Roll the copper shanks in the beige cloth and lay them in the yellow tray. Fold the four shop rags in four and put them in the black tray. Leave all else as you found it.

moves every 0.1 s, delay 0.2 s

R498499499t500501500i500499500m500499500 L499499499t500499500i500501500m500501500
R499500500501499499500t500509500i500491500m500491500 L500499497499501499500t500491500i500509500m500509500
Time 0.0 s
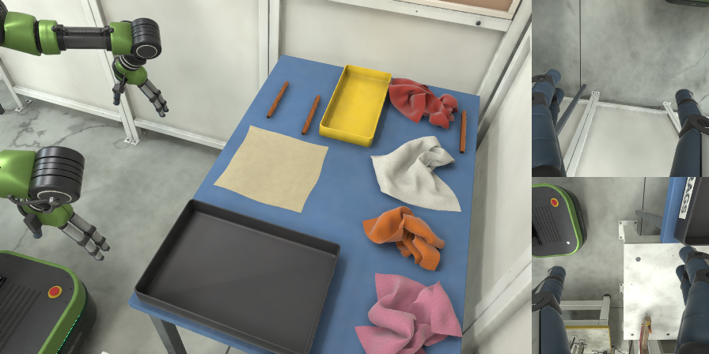C549 R400681366500600500596500472126t500425646i512574647m488574647e335599352 L410695489500600500404500528126t500575645i512426647m488426647e346615463

R500501500501497497500t500512500i500488500m500488500 L502499494499504499500t500488500i500512500m500512500
R500504501503495495500t500511499i500489499m500489499 L504499489497507498500t500489500i500511500m500511500
R501507501504492493500t500510499i500490499m500490499 L507500484496511497500t500489500i500511500m500511500
R501509501505489492500t500511500i500489500m500489500 L509500479495514496500t500489500i500511500m500511500
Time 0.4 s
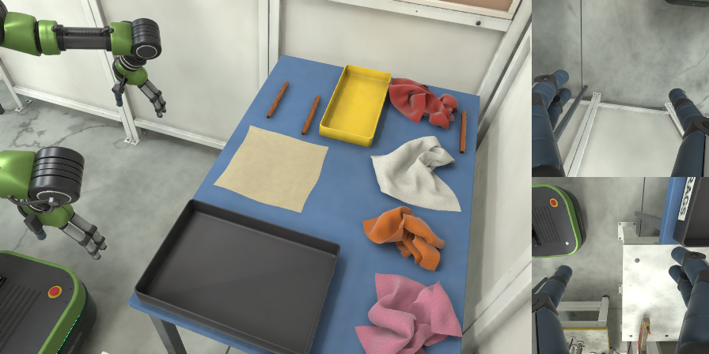C549 R401682367501600501596499473111t500435646i512563647m488563647e335600352 L411695488500600499405501530112t500565646i512436647m488436647e346615463

R502510502505487491500t500512500i500488500m500488500 L510500476494516495500t500489500i500511500m500511500
R502509503505486490500t500512500i500488500m500488500 L510500474493517495500t500489500i500511500m500511500
R502509503505485489500t500512500i500488500m500488500 L510500473493518495500t500489500i500511500m500511500
R501508503505485489500t500512500i500488500m500488500 L510499473493519496500t500489500i500511500m500511500
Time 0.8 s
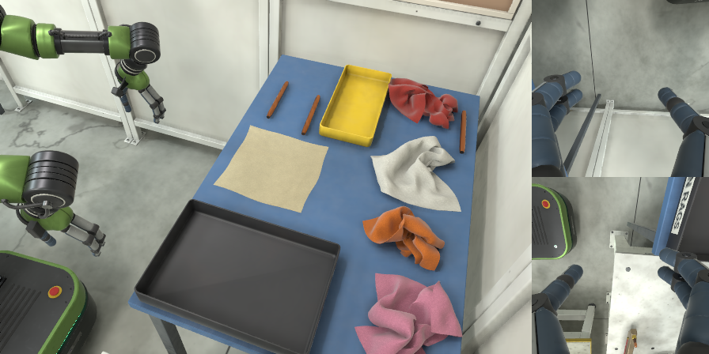C549 R402685367510599507598491485084t500449645i512550647m488550647e331603352 L414695481504600493411507544086t500552646i512449647m488449647e346615461

R500508502505485489500t500512500i500488500m500488500 L509499472494519496500t500489500i500511500m500511500
R499507502505484490500t500504500i500498500m500498500 L508499472494519496500t500489500i500512500m500512500
R498507502504484490500t500507499i500495499m500495499 L507498472494519495500t500499500i500501500m500501500
R497506502504483490500t500504500i500496500m500496500 L507498472494520495500t500492498i500506499m500506499
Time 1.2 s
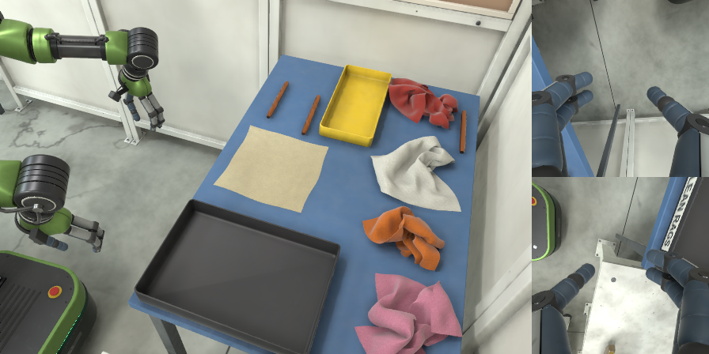C549 R403688369520597515598480501056t500463645i512536647m488536647e326607351 L418696473506599484422515561059t500539646i512462647m488462647e345616458

R496506502503483490500t500505500i500495500m500495500 L506498473495520496500t500495500i500505500m500505500
R496504502503483490500t500503500i500498500m500498500 L504498473495520496500t500493499i500506499m500506499
R495504502503483491500t500511498i500492499m500492499 L504497473495519496500t500486497i500512498m500512498
R494503502502483491500t500501500i500500501m500500501 L503497473495519496500t500497500i500503500m500503500
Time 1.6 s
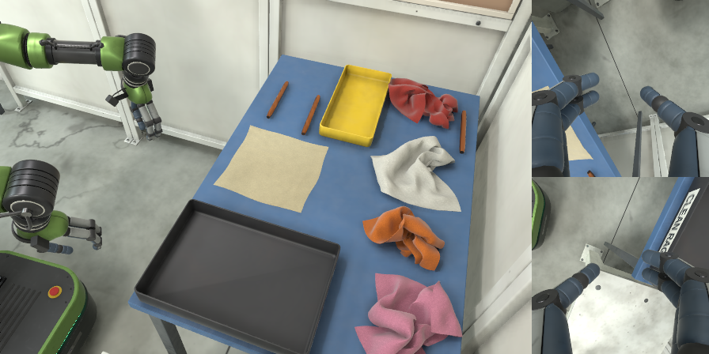C549 R403690370527594523593469518047t500468645i512532646m488532646e321611351 L420695463506597476439522576045t500531645i512469647m488469647e343617455

R493503501502483491500t500498501i500500501m500500501 L503497473496519496500t500503501i500499501m500499501
R492503501501483491500t500495501 L502497474496520496500
R491502501501482491500 L501497474497520497500
R490502500501482492500 L501497474497520497500
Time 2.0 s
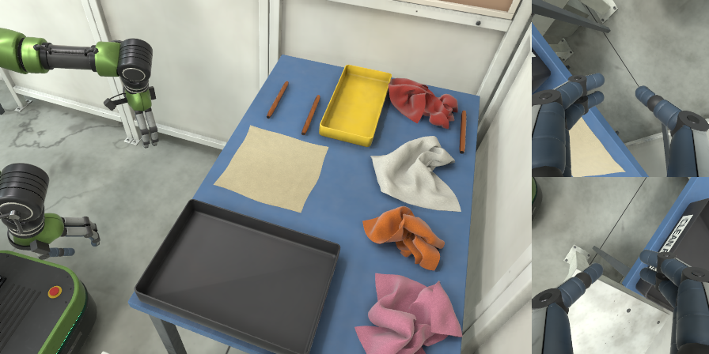C549 R402691371531590531584459535043t500470645i512530647m488530647e316615350 L422695455504595470457529586038t500528645i512473647m488473647e342618453

R489502500500482492500 L500497474497520496500i500499500m500499500
R489502500500482492500 L500497475497520496500
R488502500499482492500 L499497476497520496500
R488501499499481493500 L499497477498520497500
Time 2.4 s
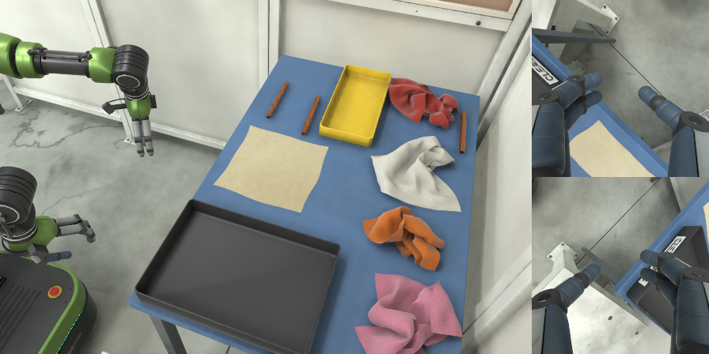C549 R399692371532587538572452550045t500469645i512531647m488531647e310618349 L422694446500594466479533592041t500530645i512471647m488471647e341619450

R486501498499481493500 L499497477498521497500
R486500498498481493500 L498497477498521497500
R485500497498481493500 L497497477498520496500
R485500497497481494500 L497496478499520496500
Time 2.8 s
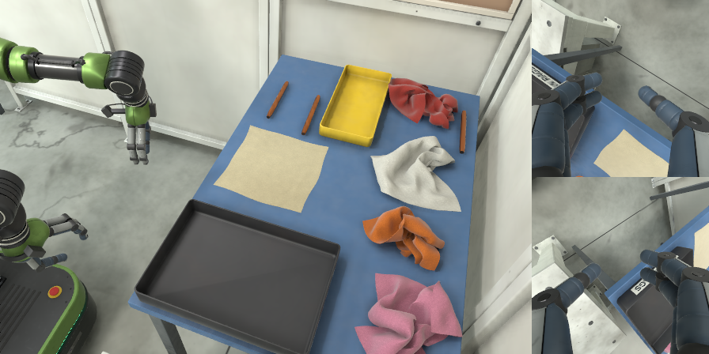C549 R395693371530585544555447565045t500469645i512531647m488531647e304621349 L422693439495593465502536593042t500530645i512471647m488471647e339619448

R484500496497481494500 L497496478499520496500
R484500496496481494500 L497496479500520496500
R483499495496481494500 L497497479500520496500
R483499494496481494500 L497497480500520496500
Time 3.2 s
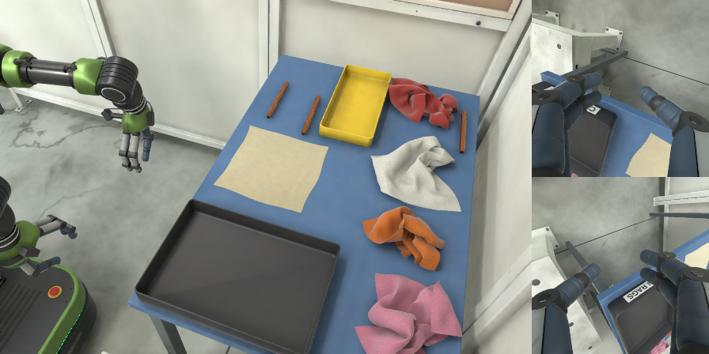C549 R390693370526584547536446576045t500469645i512531647m488531647e298624348 L421693432491593465525536590042t500530645i512471647m488471647e337620446

R482499493495481495500 L496497480500520496500
R482500493495481495500 L496496480500520496500
R482499492494481495500 L496496481501520496500
R482499492494481495500 L497496481501520496500
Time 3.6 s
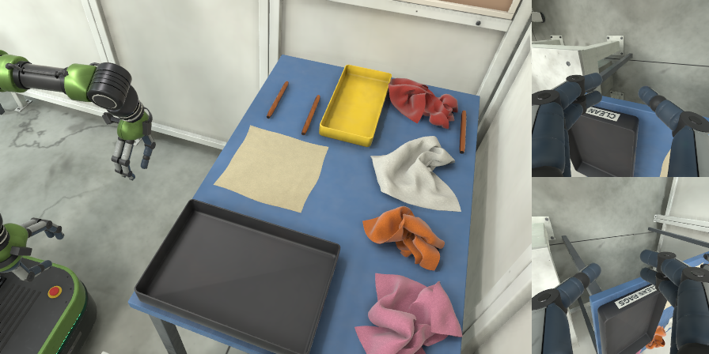C549 R385693369521585548515449584045t500469645i512531647m488531647e291626347 L420692425487594468546535582042t500530645i512471647m488471647e335621444

R482498491493481496500 L497496482501520496500
R482498490493482496500 L497496482501520495500
R481498489493482496500 L496496482502520495500
R481497488492481496500 L496496483502520495500
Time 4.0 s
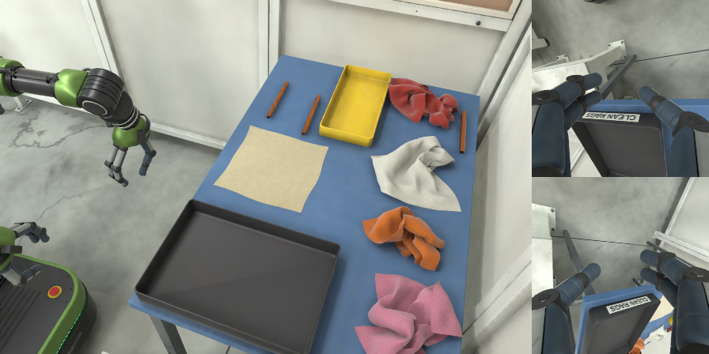C549 R379693366515588546494455589045t500469645i512531647m488531647e285627346 L420691419484595472565531570042t500530645i512471647m488471647e333622442

R481497488492481496500 L496496483503520495500
R482496487491481497500 L497495483502519495500
R482496487491482497500 L498495483503519495500
R482495485490482497500 L498495484503519494500
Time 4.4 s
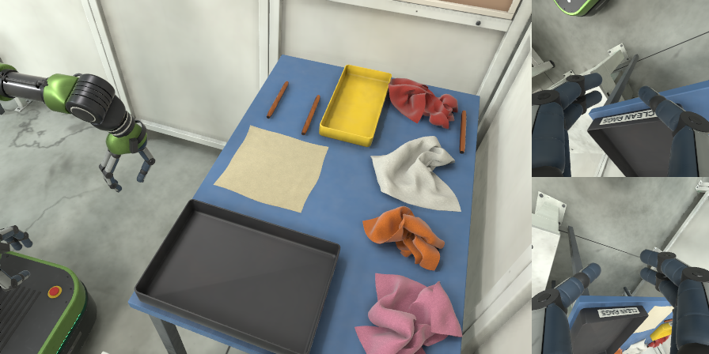C549 R373692362509591541473463589045t500469645i512531647m488531647e278628346 L419690414484596478580526554042t500530645i512471647m488471647e331622441

R482495485490482497500 L498495484503519494500
R482494484489482498500 L498495484503519494500
R482494484489482498500 L498495484503519494500
R483493483489482498500 L498495484504519494500
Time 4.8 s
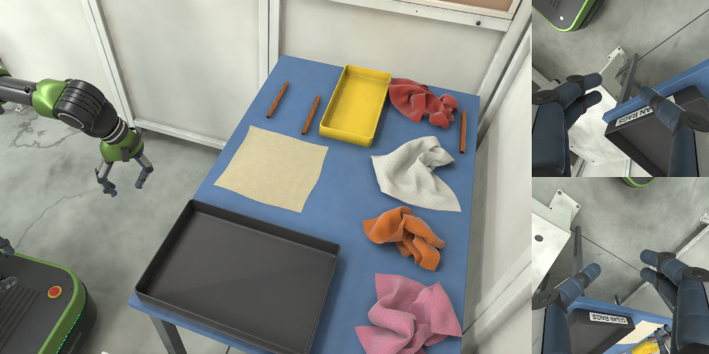C549 R368691357505595532454474585045t500469645i512531647m488531647e272629345 L418688408486598485591519536042t500530645i512471647m488471647e329623440

R483492483489483498500 L498494484504519493500
R484491482488483498500 L499493484504518493500
R484490481487483498500 L499493484504518493500
R485490482487484499500 L499493485504517493500
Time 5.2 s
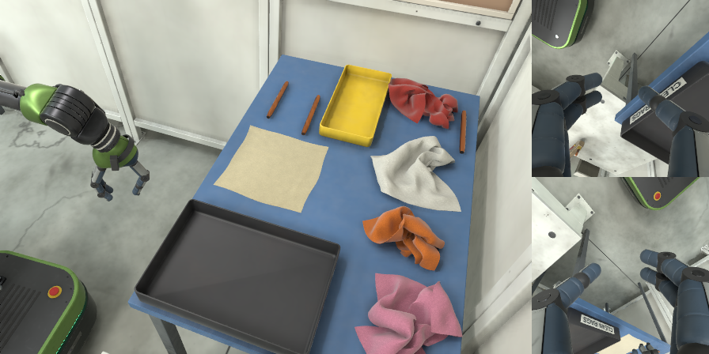C549 R362688351501598520438485577045t500469645i512531647m488531647e265629344 L418687403490599492598511516042t500530645i512471647m488471647e327623439

R486490483488485499500 L499494486504516493500
R488490485490487499500 L499495488503514494500
R490492488492490500500 L499495490503511496500
R494494492494493500500 L499496494502507497500
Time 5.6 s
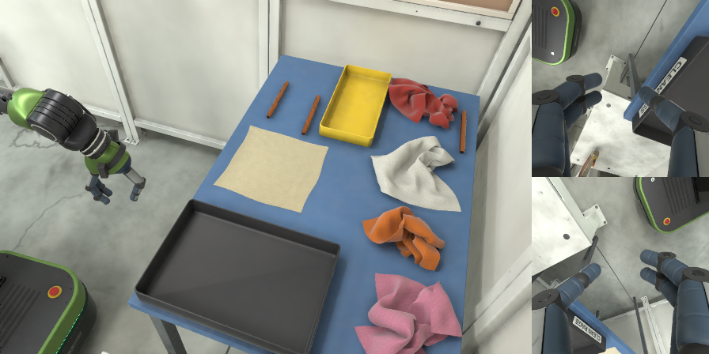C549 R357685345500600506424496565045t500469645i512531647m488531647e259628343 L418685398497600498600503497042t500530645i512471647m488471647e325624438

hold
R498499498
hold
L499499500
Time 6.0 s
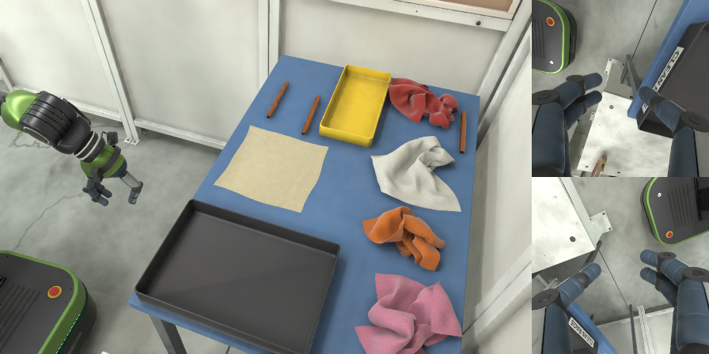C549 R356684342500600500420500559045t500469645i512531647m488531647e255628343 L418684396500600500599500489042t500530645i512471647m488471647e324624437

hold
hold
hold
R498499501
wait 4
B501501500
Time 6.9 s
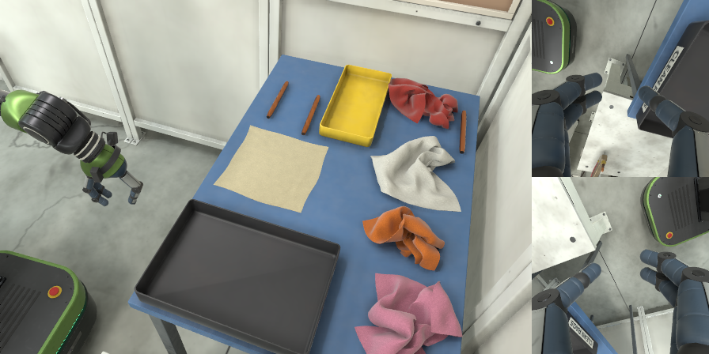C549 R355684342500600500420500559045t500469645i512531647m488531647e255628343 L418684396500600500599500489042t500530645i512471647m488471647e324624437

B504505500
L499499501 B508510499
B511515499
B515519498
B519524498
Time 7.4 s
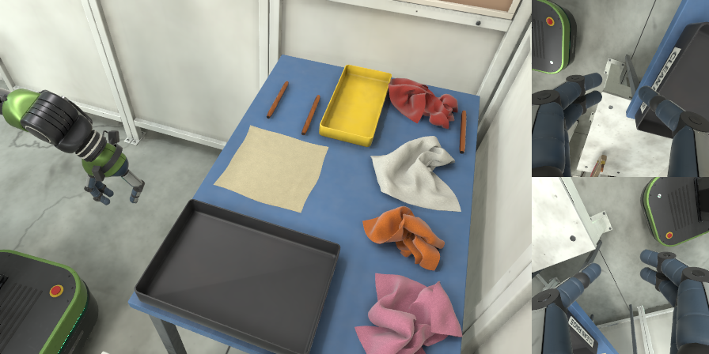C549 R357684343500600500420500559045t500469645i512531647m488531647e257628345 L420684397500600501599500489042t500530645i512471647m488471647e326624439

B523529498
B526533498
B529537497
B532540496
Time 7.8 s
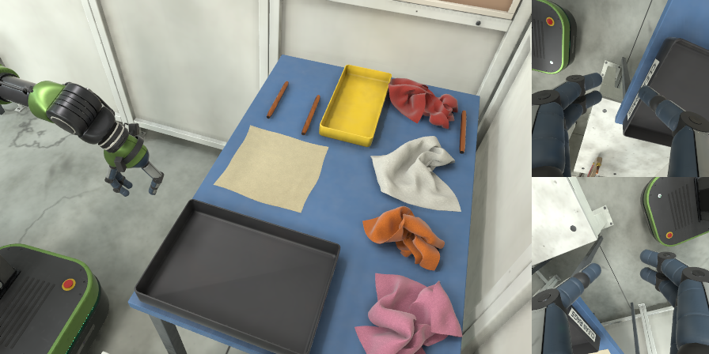C549 R367684350500600500420500560045t500469645i512531647m488531647e267628352 L430684404500600500599500489042t500530645i512471647m488471647e336624446

B534544496
B537547497
B539550496
B542552496
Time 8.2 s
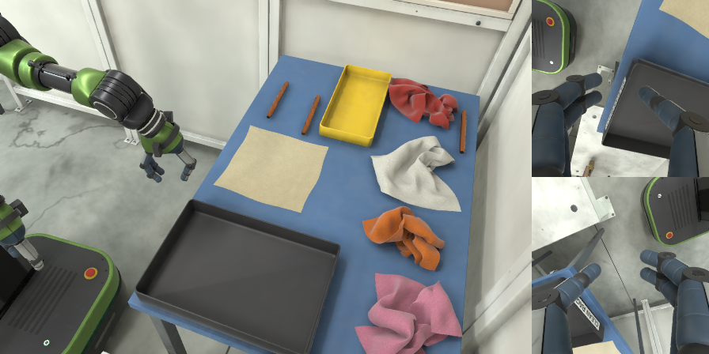C549 R384684361500600500420500561045t500469645i512531647m488531647e284628364 L448684415500600500599500488042t500530645i512471647m488471647e354624457

B543555496
B544556496
B545557495
B546558495
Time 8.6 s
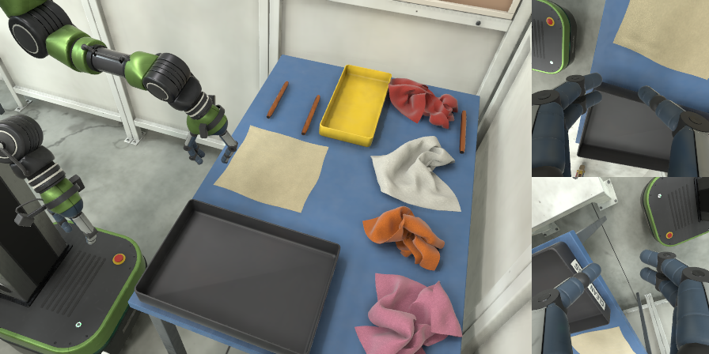C549 R407684376500600500421500562045t500469645i512531647m488531647e307628380 L471684429500600500599500486042t500530645i512471647m488471647e378624473

B547559495
L499499500 B547559495
B546559496
B545558496
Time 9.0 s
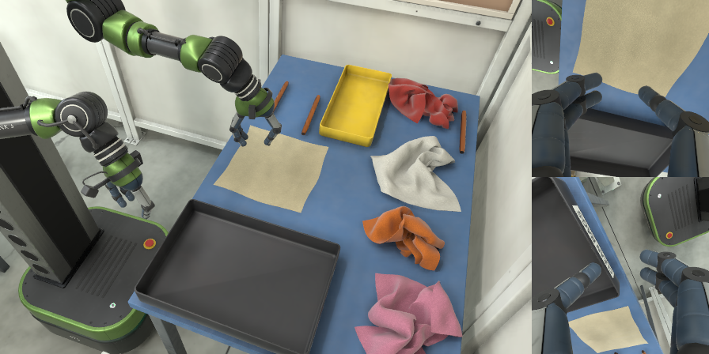C549 R432684393500600500422500563045t500469645i512531647m488531647e332628398 L497684444500600500599500485042t500530645i512471647m488471647e404624489

B545557496
B544555495
B542553495
B540551496
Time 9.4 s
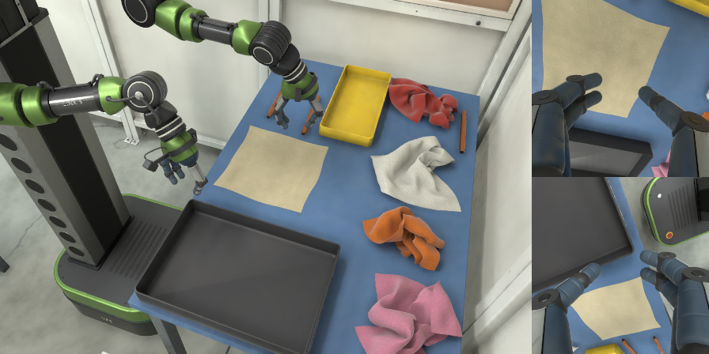C549 R458684409500600500423500564045t500469645i512531647m488531647e358628415 L524684460500600500599500484042t500530645i512471647m488471647e431624506

B538548497
B535545497
B533542496
B530538497
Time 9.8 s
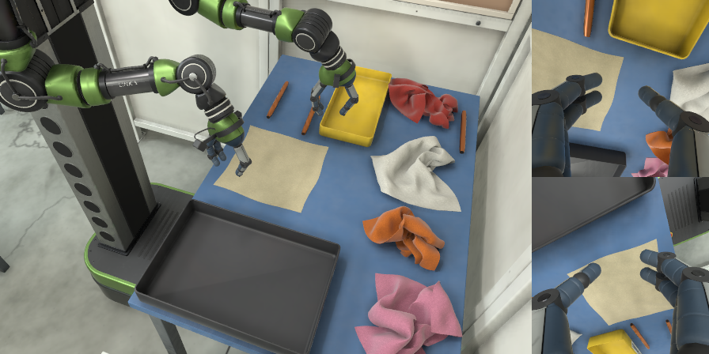C549 R481684423500600500424500565045t500469645i512531647m488531647e381628430 L548684472500600500598500483042t500530645i512471647m488471647e456624520

B527534497
B523530498
B520526498
B517521498
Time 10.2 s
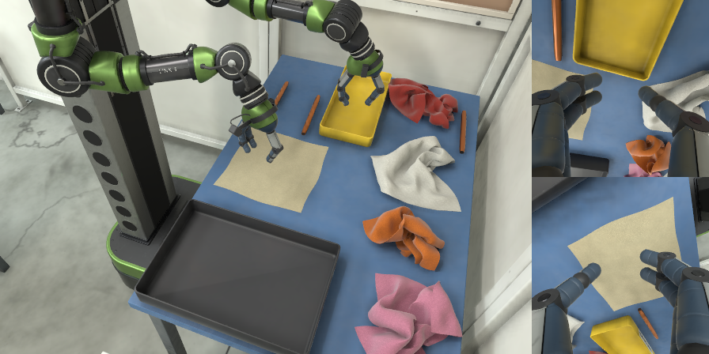C549 R499684433500600500424500565045t500469645i512531647m488531647e398628441 L565684482500600500598500482042t500530645i512471647m488471647e474624530

B513516498
B509511499
B505507500
hold
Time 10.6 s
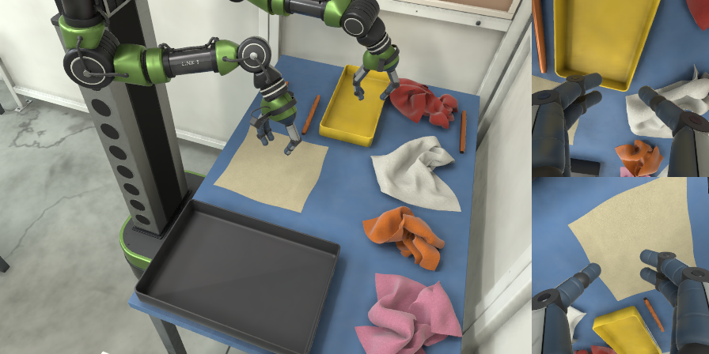C549 R508684439500600500425500566045t500469645i512531647m488531647e408628447 L576684487500600500598500481042t500530645i512471647m488471647e484624536

hold
hold
hold
hold
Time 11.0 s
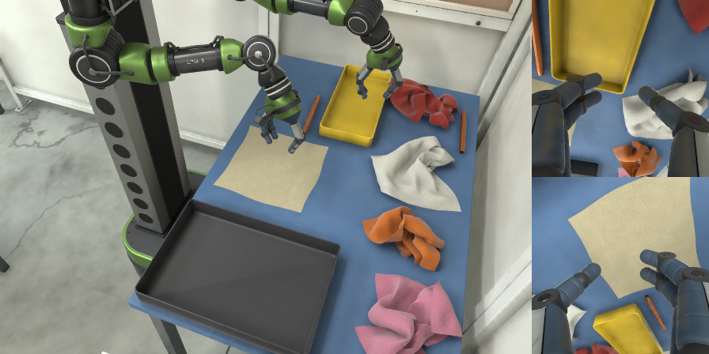C549 R510684440500600500425500566045t500469645i512531647m488531647e410628449 L577684488500600500598500481042t500530645i512471647m488471647e486624537

hold
hold
hold
hold
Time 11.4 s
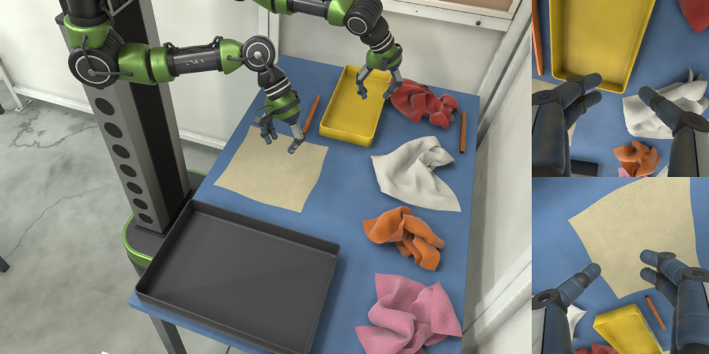C549 R510684439500600500425500566045t500469645i512531647m488531647e410628449 L577684488500600500598500481042t500530645i512471647m488471647e486624537

B502502500
B510509499
B521520499
B531530498
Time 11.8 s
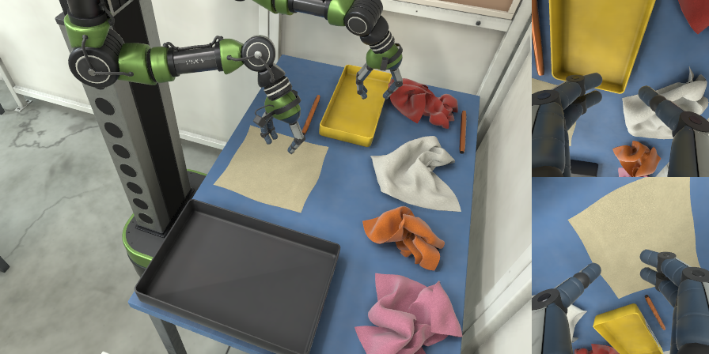C549 R510684439500600500425500566045t500469645i512531647m488531647e410628449 L577684488500600500598500481042t500530645i512471647m488471647e486624537

B536534498
B535534498
B529528499
B518518499
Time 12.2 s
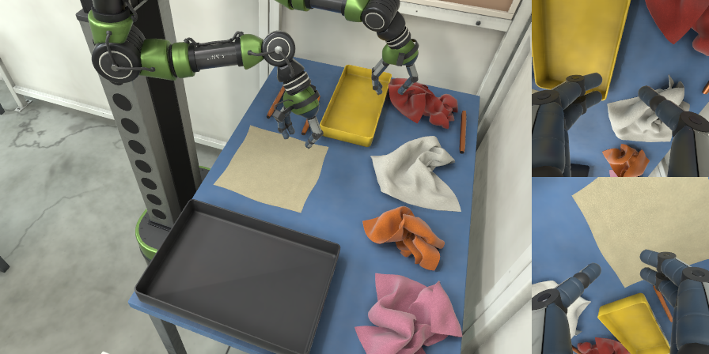C549 R524683445500600500425500566045t500469645i512531647m488531647e425628455 L592683494501600500598500480042t500530645i512471647m488471647e501624543

hold
hold
hold
hold
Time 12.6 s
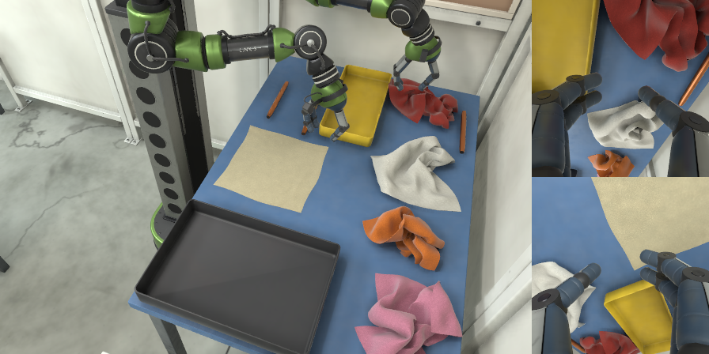C549 R537684450499600500425500566045t500469645i512531647m488531647e435628460 L605685499499600500598501480042t500530645i512471647m488471647e512625548

hold
hold
hold
hold
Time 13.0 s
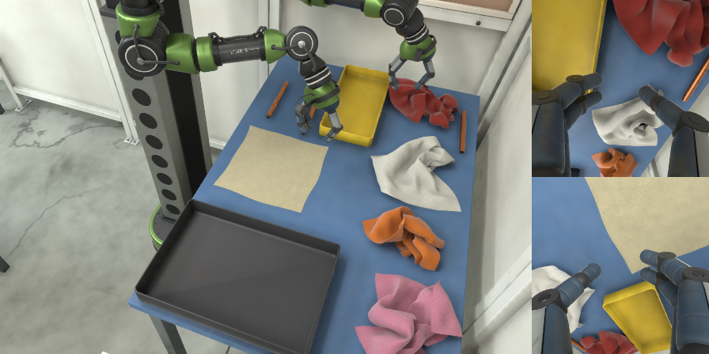C549 R534683449500600500425500566045t500469645i512531647m488531647e435628459 L601683497501600501598500480042t500530645i512471647m488471647e512624547

hold
hold
hold
hold
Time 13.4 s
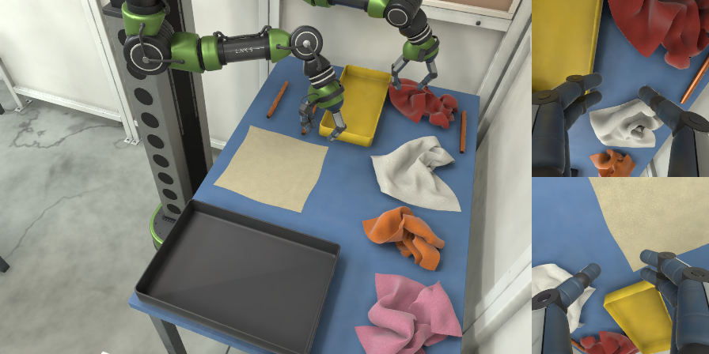C549 R535684449500600500425500566045t500469645i512531647m488531647e435628459 L603684498500600500598500480042t500530645i512471647m488471647e512624547

hold
hold
hold
Re500503500 Le500503500
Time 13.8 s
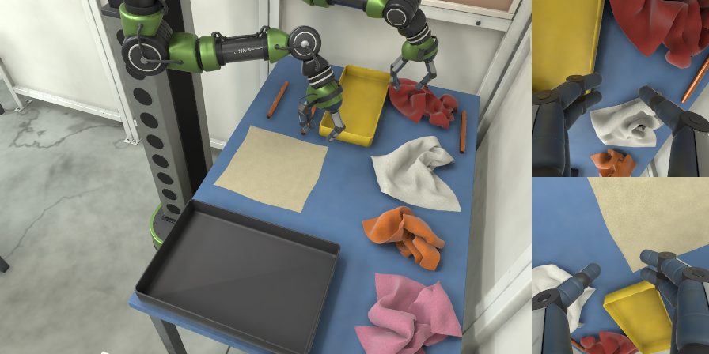C549 R535684449500600500425500566045t500469645i512531647m488531647e435628459 L603684498500600500598500480042t500530645i512471647m488471647e512624547

Re500506500 L498498500e500506500
Re501509500 Le501509500
R499498500e501511500 Le501511500
Re502514500 Le501513500
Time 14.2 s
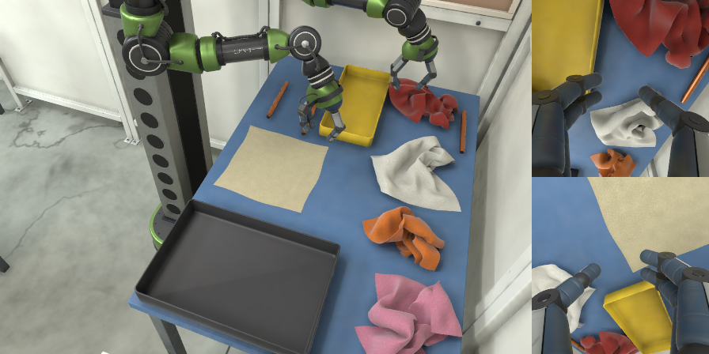C549 R535684449500600500425500566045t500469645i512531647m488531647e435629459 L602684498500600500598500480042t500530645i512471647m488471647e512625547

Re502516500 Le501515500
Re502518500 Le501518499
R499499501e503520500 Le502519499
Re504522500 Le502521499
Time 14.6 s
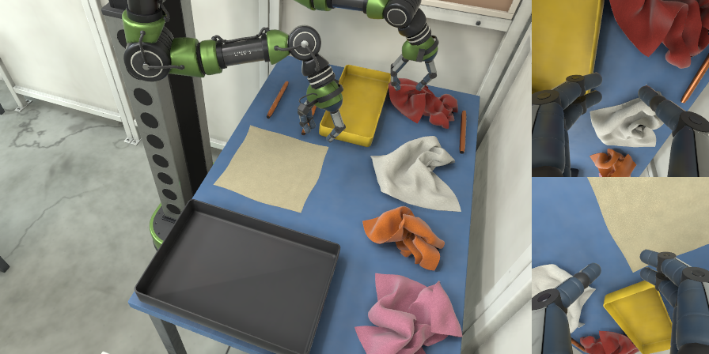C549 R535683449500600500425500566045t500469645i512531647m488531647e435633459 L603684498500600500598500480042t500530645i512471647m488471647e512629547

Re505524500 Le503522498
Re506526500 Le503524498
Re506527500 Le504525498
Re507528500 Le505525497
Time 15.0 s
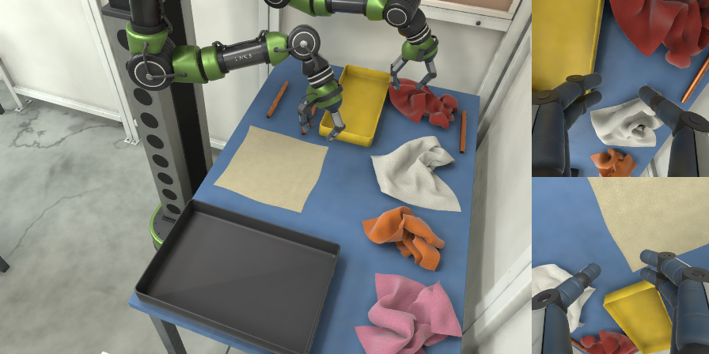C549 R535683449500600500425500566045t500469645i512531647m488531647e436640459 L602684498500600500598500480042t500530645i512471647m488471647e512636547

Re508528500 Le505525497
Re509528500 Le506525497
Re510528500 Le506525496
Re511528500 Le507525496
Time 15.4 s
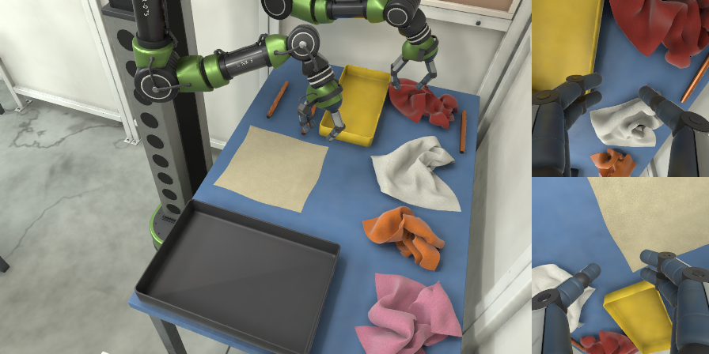C549 R535683449500600500425500566045t500469645i512531647m488531647e438648459 L603684498500600500598500480042t500530645i512471647m488471647e513644546

Re512528500 Le507525496
Re513528500 Le508524495
Re514528500 Le508524495
Re514528500 Le509524495
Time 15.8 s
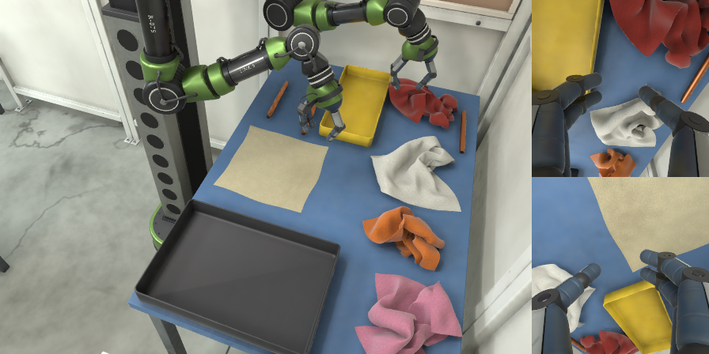C549 R535683449500600500425500566045t500469645i512531647m488531647e440658460 L603684498500600500598500480042t500530645i512471647m488471647e515652545

Re515528500 Le509524495
Re517528500 Le510523494
Re518528500 Le510523494
Re519528501 Le510523494
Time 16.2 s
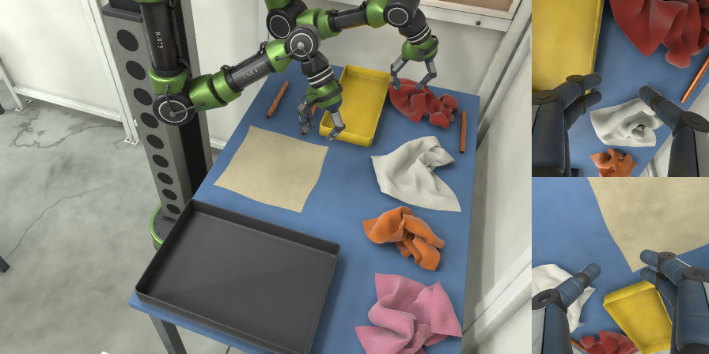C549 R535683449500600500425500566045t500469645i512531647m488531647e445667460 L602684498500600500598500480042t500530645i512471647m488471647e517660544

Re520528501 Le511522493
R499500500e520527501 Le511522493
Re520525501 Le511520493
Re518521500 Le510517494
